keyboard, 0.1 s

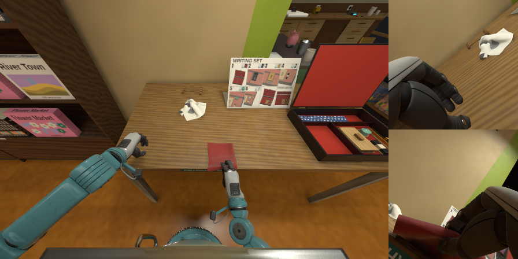R 129 524 252, -4 50 87, 0 -87 50, 0, tips 16 37 126, 22 52 126, 5 53 126. L -204 445 291, 9 93 35, -1 35 -94, 18, tips 15 -30 124, 21 -64 125, 4 -63 125. Base. Head 0 49. Camera 1363, 0 75 66, 100 0 0

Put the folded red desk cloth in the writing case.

R> r2 w1 k1 x1
